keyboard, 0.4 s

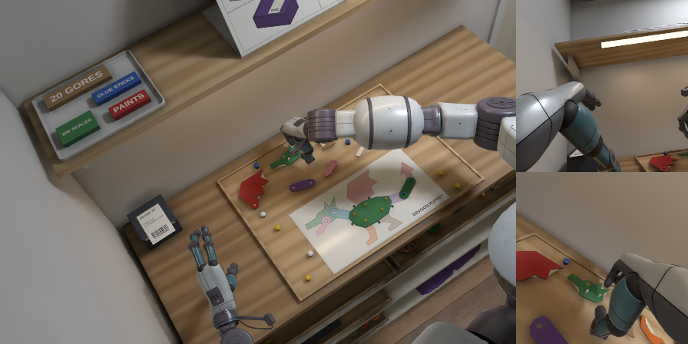R -83 1348 963, 0 100 -1, -54 1 84, 28, tips 24 25 133, 25 92 135, 9 55 93. L -298 1232 584, -9 40 91, 42 85 -33, 119, tips 22 14 152, 30 -130 154, 6 -130 154. Base. Camera 1402, -13 83 55, 99 16 0

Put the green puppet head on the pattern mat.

R> a18 f1 w8 e1
